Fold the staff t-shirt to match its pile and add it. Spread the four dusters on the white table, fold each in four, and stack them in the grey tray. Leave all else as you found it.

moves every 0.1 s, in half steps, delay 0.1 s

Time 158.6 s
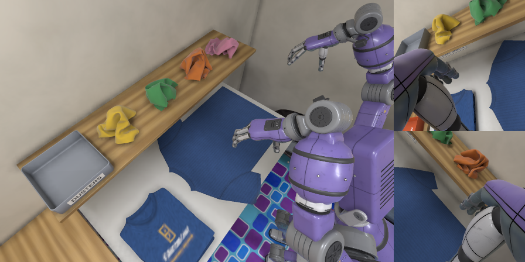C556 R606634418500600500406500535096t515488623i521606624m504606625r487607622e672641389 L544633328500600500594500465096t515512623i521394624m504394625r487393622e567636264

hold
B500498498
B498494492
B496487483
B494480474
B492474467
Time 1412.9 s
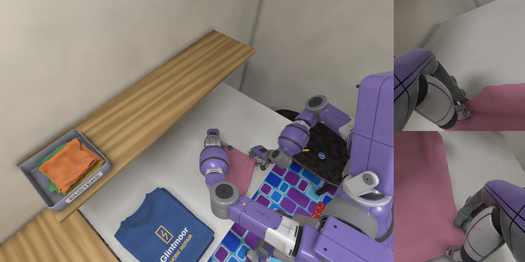C556 R577757374497600498461501592031t515523624i521569625m504570625r487570622e637681402 L524745396504599510495510401000t516466624i521452625m504454625r488453621e522674298

R500506500
R500504500
R500504500
R500506500
Ri500501500
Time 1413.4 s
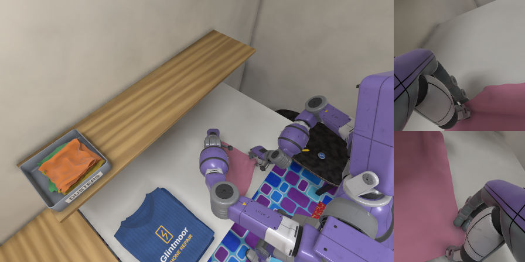C556 R577758374497600498460500592031t515523624i521569625m504570625r487570622e637682402 L524745396504599510495510401000t516465624i521452625m504454625r488453621e522674298

hold
Rt500501500m500501501
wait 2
Rt500504501i500496501m500496501r500494500
Rt500504500
Rt500505500i500495500m500496500r500494500
Rt500506500i500493500m500495500r500494500 Li496526485
Ri500493500m500495500r500494500
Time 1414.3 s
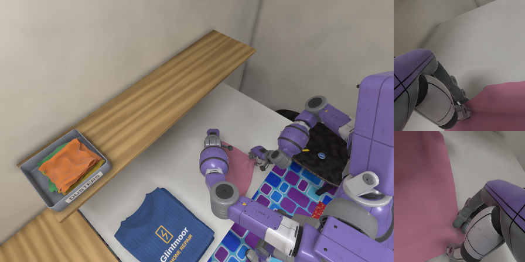C556 R577757374497600499461500592024t515527624i521566626m504566625r487565622e637682402 L524745396504599510495510401000t516465624i521452625m504454625r488453621e522674298

Rt500505500i500494500r500494499
Rt500505499i500492499m500495500r500494499
Rt500506499i500493499m500495500r500494500
Ri500494500m500495500
Ri500495500m500496500r500495500
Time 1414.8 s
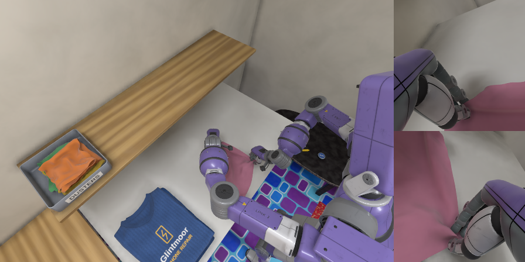C556 R577758374497600498461500592007t515534624i521556625m504558625r487555621e637682402 L524745396504599510495510401000t516465624i521452625m504454625r488453621e522674298

Rt500503500i500495499m500496500r500494500
Rt499503500i500494498m500496500r500494500
Rt500504500m500496500
Rt500505500i500495499m500496500
Rt500501500m500495500
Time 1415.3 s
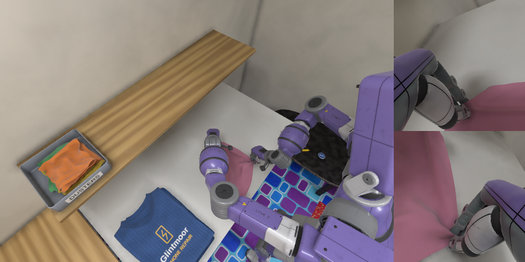C556 R577758374497600498461500592001t515536625i521551625m504552625r487547622e637682402 L524745396504599510495510401000t516465624i521452625m504454625r488453621e522674298

Rt501511497i499494498m500497499
Rt503529488i498484493m501492496
Rt505544476i497476487m501488493
Rt506546473i497473486m501487493
Ri497473485
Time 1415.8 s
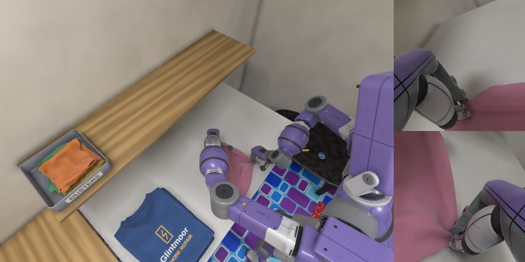C556 R577757374497600498460500592000t515537625i521551626m505551625r487547622e637682402 L524745396504599510495511401000t516465624i521452625m504454625r488453621e522674298

hold
Rm500486492
Rt506546473i496472485
hold
hold
Rt506547473
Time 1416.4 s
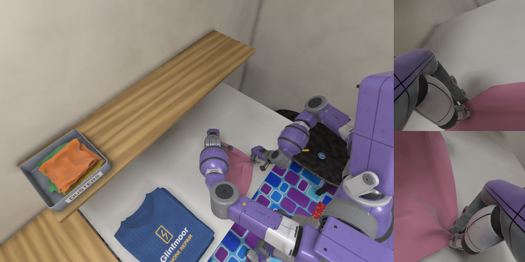C556 R577757374497600498460500592000t516537625i522551626m503551625r487547622e637682402 L524745396504599510495511401000t516465624i521452625m504454625r488453621e522674298

Rm502485493
hold
Rm502485492
R501506499t506547472
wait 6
R500498500
R499494501
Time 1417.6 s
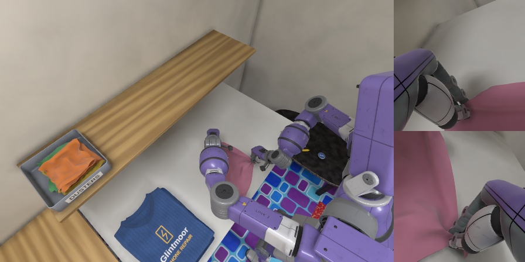C556 R577757374497600498460500592000t516537625i522551626m503551626r487547622e637682402 L524745396504599510495511401000t516465624i521452625m504454625r488453621e522674298

R497486503
R497480503
R494476503
R494476503
R494476503
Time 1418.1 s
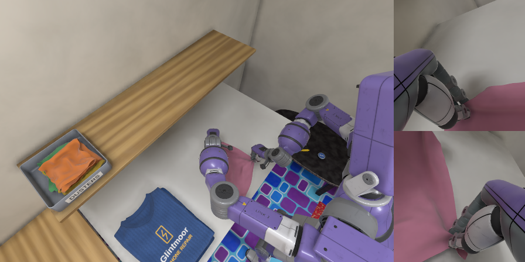C556 R576753374497600498460501592000t516537625i522551626m503551626r487547622e638680403 L524745396504599510495511401000t516465624i521452625m504454625r488453621e522674298

R496478504
R496480504
R497486503
hold
hold
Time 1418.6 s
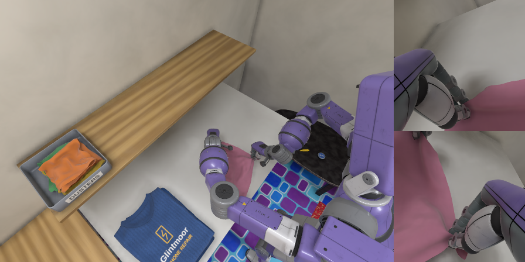C556 R575748375497600498460501592000t516537625i522551626m503551626r487547622e638678403 L524745396504599510495510401000t516465624i521452625m504454625r488453621e522674298

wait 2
R499486501503498503500e497488503 L496488496500498500500
R496468501506494503500 L492476491501496499500
R494450503507490504500 L486460486501494499500
R491440505508486506500 L485452481499492499500
R490436510511484506500 L482444478499490499500
